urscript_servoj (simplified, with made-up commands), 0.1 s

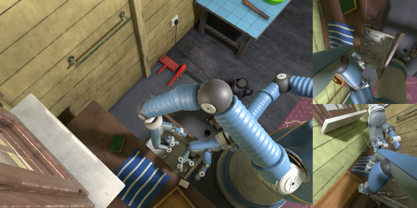R joints 55 -15 85 95 19 39 -69, 237 556 928, -51 70 -50, 81 59 0, 43, tips 27 27 198, 27 122 200, 11 70 120, -18 65 106. L joints 136 16 -29 101 2 -62 38, 412 516 952, -51 -68 -52, 11 -66 75, 29, tips 26 -36 198, 27 -113 200, 11 -70 120, -19 -65 107. Torso joints 267. Camera 155 736 2270, 35 -15 -93, -49 -87 -4
right: servoj([0.9583, -0.2559, 1.4921, 1.6644, 0.3357, 0.6750, -1.2061])
right: rq_move(184)
right: set_thumb([0.027, 0.027, 0.198])
right: set_index([0.027, 0.122, 0.200])
right: set_middle([0.011, 0.070, 0.120])
right: set_ring([-0.018, 0.065, 0.106])
left: servoj([2.3718, 0.2707, -0.5045, 1.7566, 0.0289, -1.0819, 0.6685])
left: rq_move(206)
left: set_thumb([0.026, -0.036, 0.198])
left: set_index([0.027, -0.113, 0.200])
left: set_middle([0.011, -0.070, 0.120])
left: set_ring([-0.019, -0.065, 0.107])
set_torso([0.267])

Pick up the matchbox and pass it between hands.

right: servoj([0.9525, -0.2544, 1.4877, 1.6572, 0.3298, 0.6668, -1.2064])
right: set_thumb([0.027, 0.028, 0.198])
right: set_index([0.026, 0.122, 0.200])
left: servoj([2.3637, 0.2727, -0.5027, 1.7561, 0.0312, -1.0727, 0.6684])
left: set_ring([-0.019, -0.065, 0.106])
set_torso([0.243])
